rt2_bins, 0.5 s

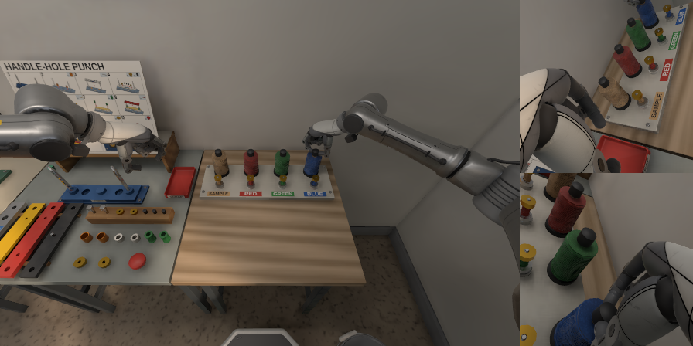R 704 -198 119, 0 0 -100, 58 81 0, 8, tips 17 33 122, 18 67 123, 7 48 69, -11 46 61. L 548 300 223, 0 0 -100, -71 71 0, 24, tips 15 -23 122, 17 -79 124, 7 -47 80, -11 -43 71. Base. Head 0 48. Camera 134 0 648, 67 0 -75, 0 -100 0

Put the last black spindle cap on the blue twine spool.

0 128 128 122 128 128 128 255 129 132 126 129 125 126 128 128 128 128 129 127 128 128 128 128 128 128 196 128 128 128 128 128 128 128 128 128 128 128 128 128 128 128 128 128
